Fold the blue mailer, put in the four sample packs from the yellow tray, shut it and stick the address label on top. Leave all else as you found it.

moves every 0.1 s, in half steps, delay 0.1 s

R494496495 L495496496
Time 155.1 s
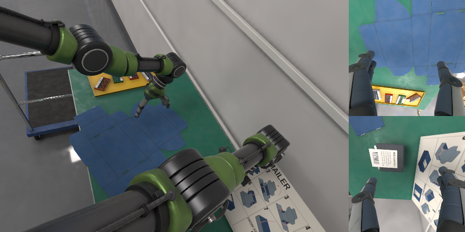C552 R569676314500600500585500552126t500425646i512574647m488574647e517589276 L506690403500600500414500448126t500575645i512426647m488426647e456596367

hold
hold
L494494495
hold
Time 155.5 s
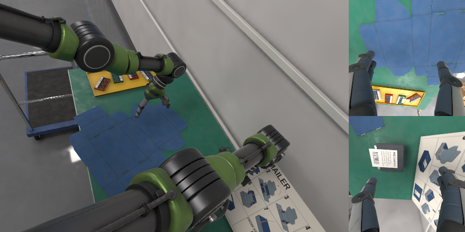C552 R569676313500600500585500552126t500425646i512574647m488574647e517589276 L506690403500600500414500448126t500575645i512426647m488426647e458594368

hold
hold
hold
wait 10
R493498497501502497500t500501500i500499500m500499500 L495496496502496499500t500499500i500501500m500501500
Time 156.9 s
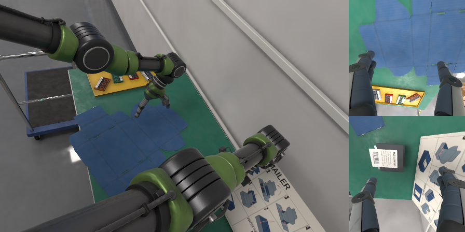C552 R569676313500600500586500552126t500425646i512574647m488574647e517589276 L506690403500600500415500448126t500575645i512426647m488426647e457595368

R491514508503514491500t500509500i500491500m500491500 L498506501510480493500t500491500i500509500m500509500
R485534520504526485500t500512500i500488500m500488500 L503516505518460488500t500488500i500512500m500512500
R480546528507538481500t500511500i500489500m500489500 L506522508523442484500t500489500i500511500m500511500
R474550530507542478500t500510499i500490499m500490499 L506522508522434483500t500489500i500511500m500511500
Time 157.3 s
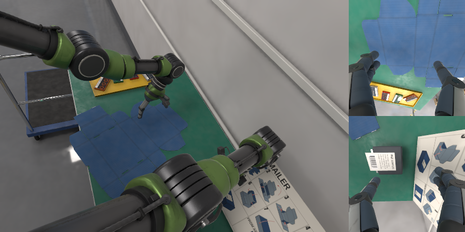C552 R567681317508600501592492539107t500437646i512561647m488561647e513595275 L507693405505599510428510431107t500563646i512438647m488438647e452603365

R469546529508546480500t500511500i500489500m500489500 L504520507519430482500t500489500i500511500m500511500
R464542525509546482500t500511500i500489500m500489500 L501518502515430483500t500489500i500511500m500511500
R456536518510546486500t500512500i500488500m500488500 L496514498513430484500t500489500i500511500m500511500
R449530513512546489500t500511497i500489496m500489496 L492510491509428484500t500489498i500511497m500511497
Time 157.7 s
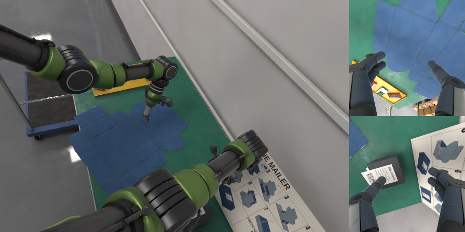C552 R563688321517598502597483517083t500449646i512549647m488549647e504606271 L508696406507598520456521412084t500551646i512450647m488450647e444611361

R441524509512544492500t500511493i500489492m500489492 L487504485504428485500t500489493i500511493m500511493
R434518506513544494500t500512486i500487485m500487485 L483500478500428486500t500488488i500512487m500512487
R427512499512544497500t500510490i500493493m500493493 L480494470495430486500t500489487i500510489m500510489
R420508496513544501500t500506499i500496500m500496500 L478492464492430488500t500494499i500504499m500504499
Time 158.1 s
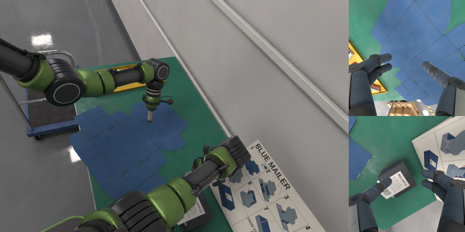C552 R553691323522598503597479491053t500464634i512534635m488534635e493618264 L506696403506597524496524403054t500536635i512466636m488466636e435620355

R414500491512544504500t500502496i500498496m500498496 L476488458488430489500t500499497i500501497m500501497
R410494488513544505500t500503498i500498498m500498498 L475484452485432488500t500498499i500501499m500501499
R404488483513542508500t500510494i500493496m500493496 L473478446479432487500t500490494i500508496m500508496
R397482480514540510500t500500497i500500497m500500497 L470472438477434487500t500498497i500500498m500500498
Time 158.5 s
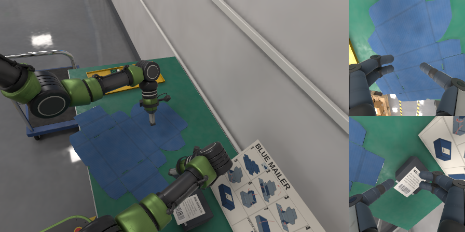C552 R539691321521598505592482466045t500469632i512531633m488531633e480627255 L502694396504598518535516408046t500532633i512468634m488468634e426626349

R392474476513540513500t500502499i500498499m500498499 L470466431472436487500t500495498i500504498m500504498
R387466473513538515500t500496499i500502498m500502498 L471460425469438490500t500504499i500498498m500498498
R384458468513538520500 L472454420464440490500t500503499i500499498m500499498
R387456468513534520500 L473452421464446490500t500503499
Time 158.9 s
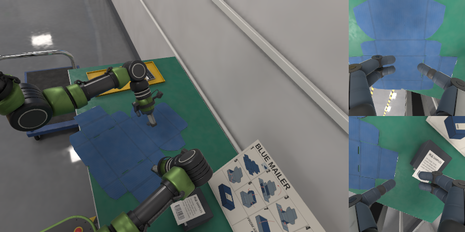C552 R519685317513599509582494444045t500468630i512531631m488531631e466633244 L497687383506600501569496427045t500532630i512469631m488469631e415631341

R415466475510524515500 L481462440473462492500
hold
L497492488493492497500
L501500497497498499500
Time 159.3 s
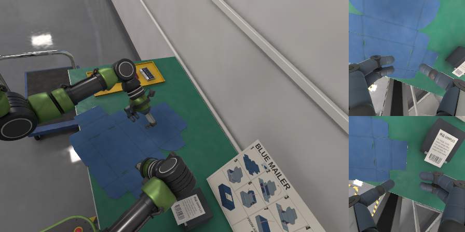C552 R511682315509599511578500437046t500468630i512531631m488531631e459635237 L495683377510599493577488437046t500532630i512469631m488469631e410633337

hold
R499498498
L496498498 B500502499
B498509497
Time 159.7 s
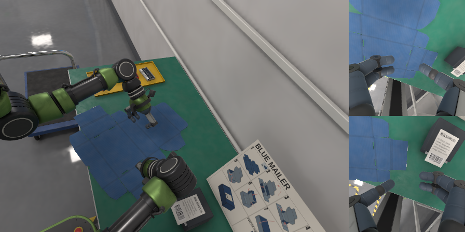C552 R511682315509599511578500437046t500468630i512531631m488531631e459635237 L495684377510599492577488437046t500532630i512469631m488469631e410633337

B496520494
B494531492
B492540489
B491548486
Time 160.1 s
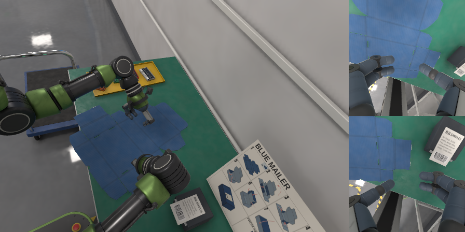C552 R505682320509599511576500436046t500468630i512531631m488531631e450635244 L490684383509599492576488436046t500532630i512469631m488469631e403633345

L495498503 B490555484
B489561483
B488564482
B488566481
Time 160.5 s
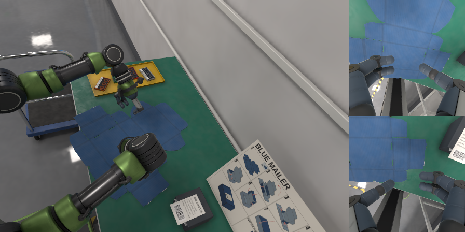C552 R491682335510599510573500432046t500468630i512531631m488531631e433635261 L479684398509599492572488432046t500532630i512469631m488469631e391633364

B488565481
B488563482
B489559483
B490554484
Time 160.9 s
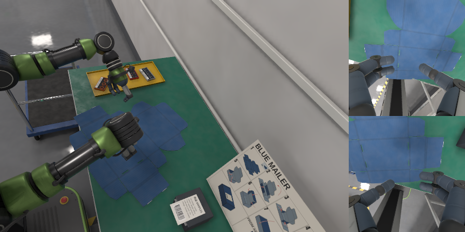C552 R475682352511599510569500428046t500468630i512531631m488531631e415635279 L467684416509599491568487428046t500532630i512469631m488469631e379633384

B491547486
B492539489
B494529492
B497518495
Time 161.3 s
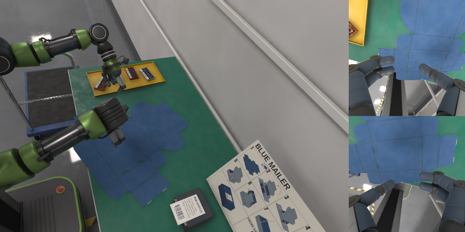C552 R468682361511599509567500426046t500468630i512531631m488531631e404635291 L462684425509599491566487426046t500532630i512469631m488469631e371633398

B499508498
hold
hold
hold
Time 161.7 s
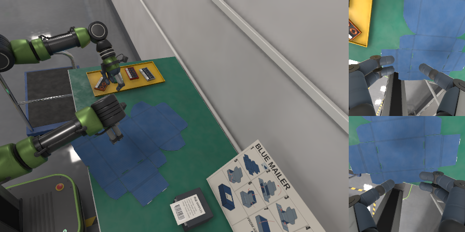C552 R467682361511599509567500426046t500468630i512531631m488531631e403635293 L462684425508599491566488426046t500532630i512469631m488469631e371633400

R496498501
hold
hold
hold
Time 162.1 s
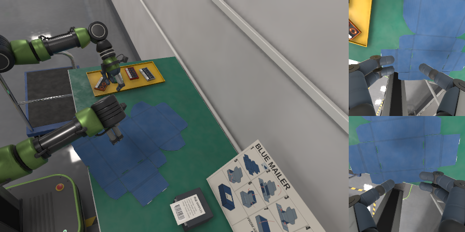C552 R467682362511599509567500426046t500468630i512531631m488531631e403635293 L461684426508599491566488426046t500532630i512469631m488469631e370633400

hold
hold
R499502498 L499502498
R497510499e501512502 L497510499e501512502
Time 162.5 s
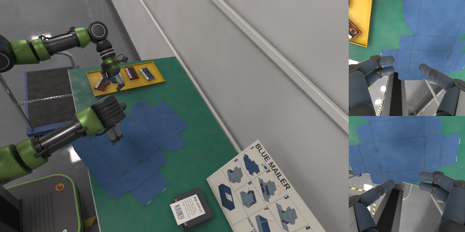C552 R467682362511599509567500426046t500468630i512531631m488531631e403635293 L461684425508599491566488426046t500532630i512469631m488469631e371633400

R497524499e501526502 L497524499e501526502
R497542499e501542502 L497540499e501542502
R499556498e501550502 L499554498e501550502
R499566498e500554500 L499566498e501554502
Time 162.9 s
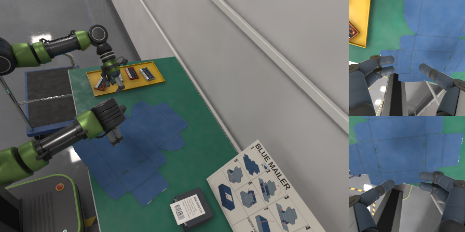C552 R467689362511599509567500426046t500468630i512531631m488531631e403640293 L461691425508599491566488426046t500532630i512469631m488469631e371639400

R499564498e500556500 L499564498e501554502
R499558498e500556500 L499558498e501556502
R499554498e501556502 L499554498e501556502
R499554498e501556502 L499554498e501556502
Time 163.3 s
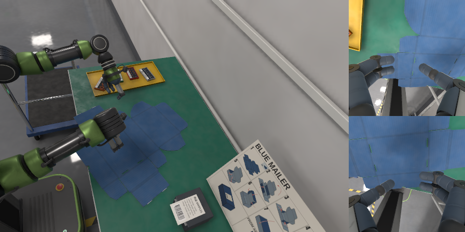C552 R467698362511599509567500426046t500468630i512531631m488531631e403649293 L461700425508599491566488426046t500532630i512469631m488469631e371648400

R499554498e501556502 L499554498e501556502
R499554498e501556502 L499554498e501556502
R499554498e501556502 L499554498e501556502
R499554498e501556502 L497554499e501556502
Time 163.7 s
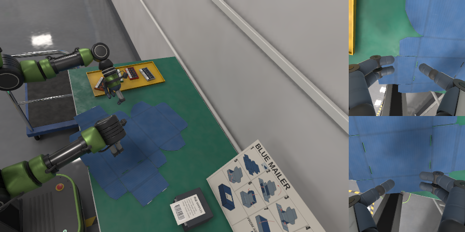C552 R467708362511599509567500426046t500468630i512531631m488531631e403659293 L461710425508599491566488426046t500532630i512469631m488469631e371657400

R497554499e501556502 L497554499e501556502
R497554499e501556502 L497554499e501556502
R497554499e501556502 L499554498e501556502
R499550498e501556502 L499548498e503556501
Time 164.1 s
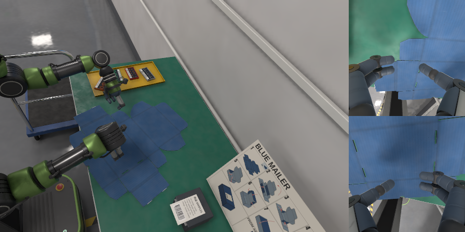C552 R467716362511599509567500426046t500468630i512531631m488531631e403668293 L461718425508599491566488426046t500532630i512469631m488469631e370666400

R499538498e504552502 L499538498e503552501
R499522498e504536502 Le503536501
hold
hold
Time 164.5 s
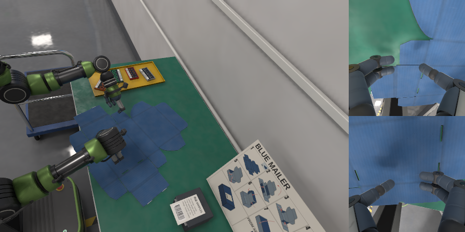C552 R467721362511599509567500426046t500468630i512531631m488531631e403674293 L461723425508599491566488426046t500532630i512469631m488469631e370673400

hold
R504544495 L503536493
R509580492 L508568490
R508588490 L508572487
R504566492 L508550490500498500500
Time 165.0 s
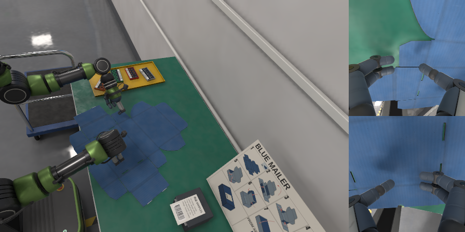C552 R468728361510599509567500426046t500468630i512531631m488531631e403674293 L462729425508599491566488426046t500532630i512469631m488469631e371673400

R499534496500500500500 L508522487
L510506486499498498500
R498518497 L508502487488500489500
Rm500500502 L505496494475500478500
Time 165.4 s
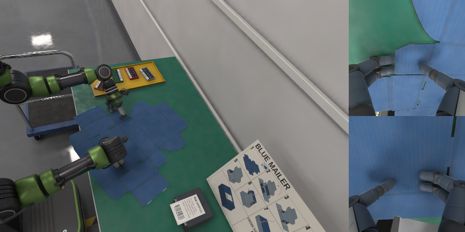C552 R468732361510599510567500426046t500468628i512531631m488531629e404674293 L463732423509599490566486427047t500532630i512468630m488468630e372672400

Rt500499502m500500503 L502492499467500469500
L500488500462500465500i500502501m500502501
Rt500499503 L498484501461500464500i500503501m500503501
Rm500500504 L498482501460500462500
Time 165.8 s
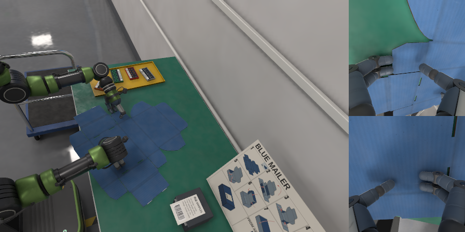C552 R468732361510599510567500426046t500468628i512531631m488531629e404674293 L464730423523594475563466430048t500532630i512467630m488467630e369673401

L497480499461500464500m500504501
Rt500499503m500501504 L499478498462502465500i500505500m500505500
L502474496472502476500m500506500
Rm500501504 L506470491i500506499
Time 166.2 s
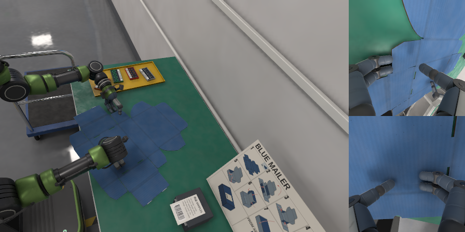C552 R468732361510599510567500426045t500469629i512531631m488531630e404674293 L463727423540581457554441440049t500532630i512466631m488466631e368673403

L510466486493500493500i500507499m500507499
L514464481i500507499m500508499
Rt500498502 L525456469i500507499
L537450455
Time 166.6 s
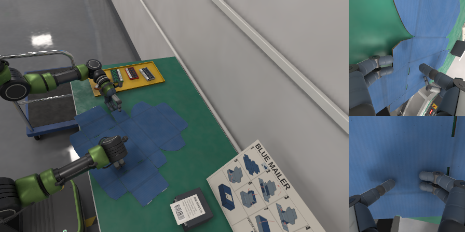C552 R468732361510599510567500426045t500469629i512531631m488531630e404674293 L464720422543577453552437442046t500532630i512469630m488469630e368673402

Rm500501504 L552452441i500505500m500505500
Rt500497502 L561464430
L567484423i500499503m500499503
L567502423i500495504m500496504
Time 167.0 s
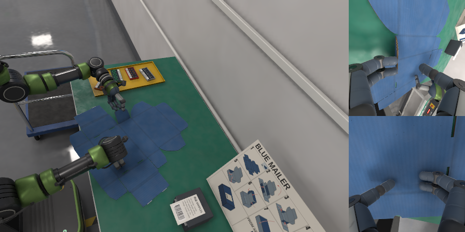C552 R468732361510599510567500426046t500468630i512531631m488530630e404674293 L471713414543577453552437442038t500532630i512477628m488477627e369673400

L563524429i500493504m500493504
R498516497m500503504 L557538437i500495502m500495502
R496504498 L546558447i500496500m500495501
R496488498m500504504 L537566458m500497500
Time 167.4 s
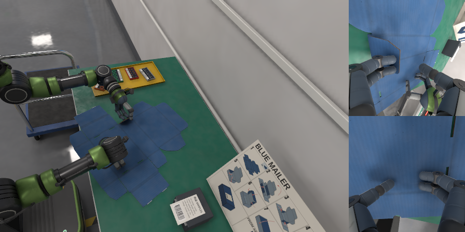C552 R469732361510599510567500426046t500467630i512531631m488530630e404674293 L481717403543577453551436443044t500532630i512471632m488471632e374672400

R496472498t500499502 L523554473i500498499m500498499
R496458498t500500501 L510524486i500500499
R496446498t500501499m500501499 L497472499506500505500
R496448498t500502498m500499497 L485430510516500513500
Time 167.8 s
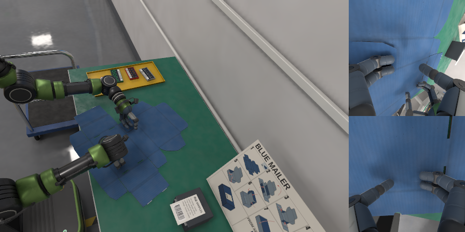C552 R468728361510599509567500426049t500466632i512531631m488533634e403674293 L485724399543577453552436443046t500532630i512469631m488469631e376671400

R499462498m500498497 L472402524525500522500
L461402536532500529500
L454424543537500533500
L455452547539498536500m500501500
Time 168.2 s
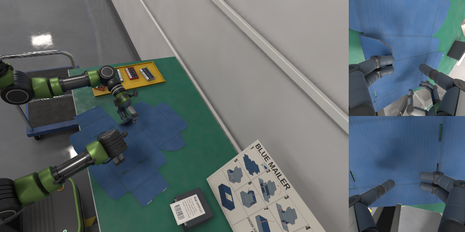C552 R468722360510599509567500426046t500468630i512531631m488531631e403674293 L481711403533587464558451435046t500532630i512469631m488468631e374672399

L459482547540498538500
R497500499 L465506545540500538500
L469522543540500538500
L474528540539500536500
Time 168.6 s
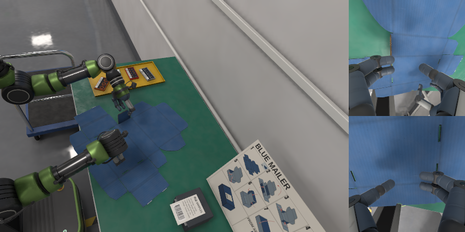C552 R468722360510599509567500426046t500468630i512531631m488531631e403674293 L474709412512599487566483427046t500532630i512469631m488469631e377671399

L480522528530500526500
hold
L495504506
hold
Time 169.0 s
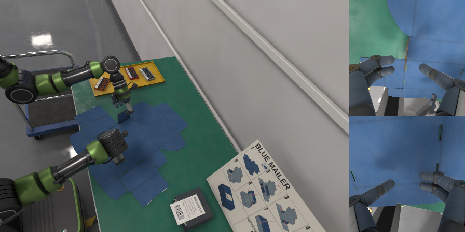C552 R468722360510599509567500426046t500468630i512531631m488531631e403674293 L471712416500600500567499426046t500532630i512469631m488469631e379670399

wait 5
L498498497
hold
hold
hold
L499512498t500496500i500504500m500504500
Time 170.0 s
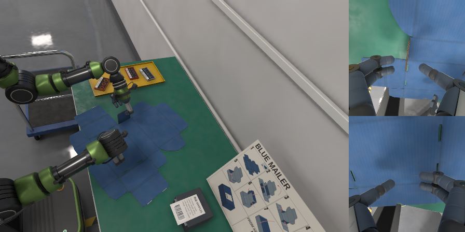C552 R468722360510599509567500426046t500468630i512531631m488531631e403674293 L471712416500600500567500426046t500532630i512469631m488469631e379671399

L499526498t500495500i500505500m500505500
L498538497t500495500i500505500m500505500
L499542496t500495500i500505500m500505500
L499542496t500495500i500505500m500505500
